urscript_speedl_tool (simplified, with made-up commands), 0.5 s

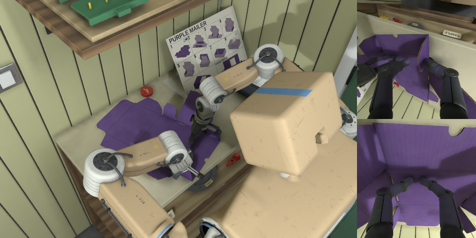R 58 1036 834, -18 98 12, -53 0 -85, 13, tips 0 -15 143, 0 14 144. L 19 983 671, 9 87 49, -56 45 -70, 26, tips 0 22 146, 0 -21 147. Base. Camera 1053, 0 74 67, 100 0 0

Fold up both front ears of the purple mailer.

right: speedl(in_tool([0.000, 0.000, 0.000, 0.00, 0.00, 0.00]), a=5)
right: rq_move(171)
right: set_thumb([0.000, -0.015, 0.005])
right: set_index([0.000, 0.011, 0.004])
left: speedl(in_tool([0.004, -0.068, 0.060, 0.00, 0.00, 0.00]), a=5)
left: rq_move(203)
left: set_thumb([0.000, 0.000, 0.000])
left: set_index([0.000, 0.000, 0.000])
set_base([0.000, 0.000, 0.000])
